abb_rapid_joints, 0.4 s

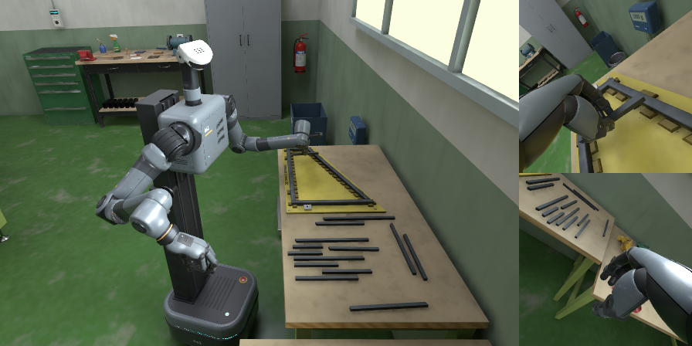R joints -37 35 55 133 79 -82 -21, 300 -518 177, 5 1 -100, 98 18 5, 41, tips 17 18 124, 26 76 125, 6 76 125, -13 41 66. L joints -4 28 2 111 -13 -114 99, 403 498 64, 4 7 -100, 27 -96 -6, 5, tips 17 -35 122, 24 -57 125, 6 -57 124, -14 -42 57. Torso joints 706. Base. Camera 712 -1133 909, -29 81 -51, 95 31 -4
T_ROB_R: MoveAbsJ [-37.4,35.4,54.5,133.1,78.6,-82.4,-21.5], vmax, fine, tool0;
T_ROB_R: g_MoveTo 41.3;
T_ROB_R: Set_thumb [16.6,17.9,123.8];
T_ROB_R: Set_index [26.2,75.7,124.6];
T_ROB_R: Set_middle [5.6,75.6,124.9];
T_ROB_R: Set_ring [-13.1,40.6,66.2];
T_ROB_L: MoveAbsJ [-4.2,28.2,2.0,111.4,-12.7,-114.0,99.0], vmax, fine, tool0;
T_ROB_L: g_MoveTo 5.4;
T_ROB_L: Set_thumb [17.0,-35.0,122.3];
T_ROB_L: Set_index [24.4,-57.1,124.7];
T_ROB_L: Set_middle [5.6,-56.8,124.0];
T_ROB_L: Set_ring [-13.5,-42.4,56.9];
Set_torso [706.5];
Set_base [0.0,0.0,0.0];

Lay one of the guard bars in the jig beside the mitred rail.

T_ROB_R: g_MoveTo 41.5;
T_ROB_R: Set_thumb [16.5,17.4,123.0];
T_ROB_R: Set_index [25.8,76.4,124.6];
T_ROB_R: Set_ring [-13.3,40.6,66.3];
T_ROB_L: MoveAbsJ [-4.2,28.1,1.9,110.9,-12.9,-113.9,99.1], vmax, fine, tool0;
T_ROB_L: g_MoveTo 0.0;
T_ROB_L: Set_thumb [21.7,-68.3,105.4];
T_ROB_L: Set_index [22.4,-37.2,114.7];
T_ROB_L: Set_middle [5.6,-39.9,114.8];
T_ROB_L: Set_ring [-13.3,-41.6,57.4];
